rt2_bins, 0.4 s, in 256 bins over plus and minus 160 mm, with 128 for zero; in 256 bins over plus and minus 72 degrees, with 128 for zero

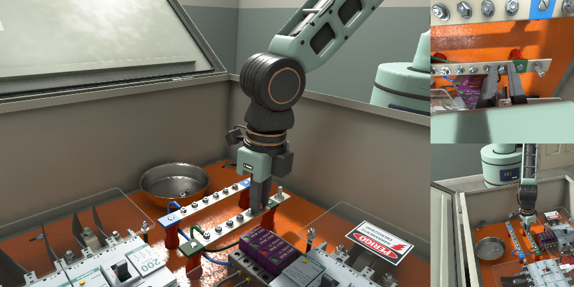R 693 -60 691, 0 0 -100, -99 -15 0, 16. Camera 1042 218 1005, -61 -69 -39, -76 65 2

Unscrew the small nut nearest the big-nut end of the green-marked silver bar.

0 128 128 128 128 128 70 203
